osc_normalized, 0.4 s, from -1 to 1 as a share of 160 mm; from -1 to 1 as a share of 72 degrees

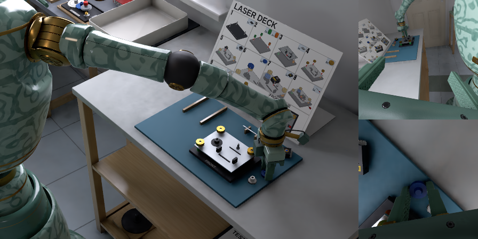R 189 -775 22, -1 1 -100, -89 -46 0, 28. L 392 42 256, -40 -89 -22, -80 45 -39, 110. Base. Camera -965 -903 1195, 72 24 -65, 32 -95 0

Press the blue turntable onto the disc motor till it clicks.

[0.004, 0.026, 0.202, 0.000, 0.001, -0.014, 0.98, 0.000, 0.000, 0.000, 0.000, 0.000, 0.000, -1.00, 0.000, 0.000, 0.000]
